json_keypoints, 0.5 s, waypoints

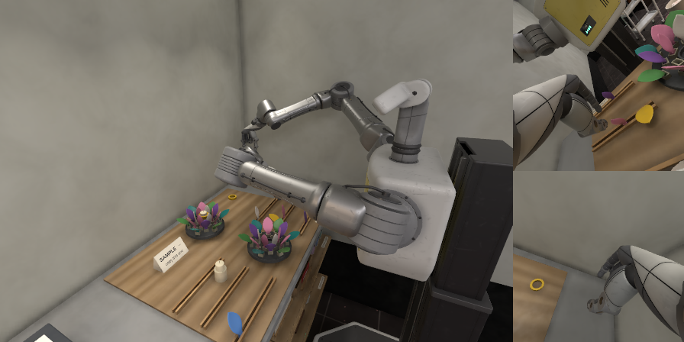R 726 -361 252, 0 0 -100, 96 -26 0, 34, tips 13 16 134, 16 86 135, 7 48 80, -11 44 71. L 464 -173 115, -16 -26 -95, 99 0 -17, 7, tips 16 -34 134, 16 -68 135, 7 -47 80, -10 -43 71. Base. Camera 100 726 641, 44 -81 -38, -88 -47 -3
{"right": {"points": [725.5, -360.9, 371.9, 699.6, -354.1, 251.9, 751.7, -368.4, 252.0], "thumb": [13.0, 16.4, 134.0], "index": [15.9, 85.6, 135.4], "middle": [6.8, 47.6, 79.8], "ring": [-10.6, 43.7, 71.1]}, "left": {"points": [483.1, -142.2, 229.0, 477.1, -173.1, 112.4, 450.0, -173.0, 117.0], "thumb": [15.8, -33.5, 134.0], "index": [16.5, -67.5, 135.3], "middle": [7.0, -46.8, 79.8], "ring": [-10.5, -43.3, 71.0]}, "base": [0.0, 0.0, 0.000]}

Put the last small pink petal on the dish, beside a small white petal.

{"right": {"points": [725.5, -360.7, 372.1, 699.7, -353.9, 252.0, 751.5, -368.1, 252.1], "thumb": [12.6, 16.1, 133.7], "index": [15.6, 85.2, 134.7], "middle": [6.8, 47.5, 79.2], "ring": [-10.6, 43.7, 71.2]}, "left": {"points": [482.8, -140.3, 184.1, 477.6, -171.6, 67.6, 450.7, -171.5, 72.0], "thumb": [16.2, -33.3, 134.1], "index": [16.1, -67.5, 135.3], "middle": [6.2, -46.9, 79.8], "ring": [-10.5, -43.4, 70.6]}, "base": [0.1, 0.0, 0.000]}
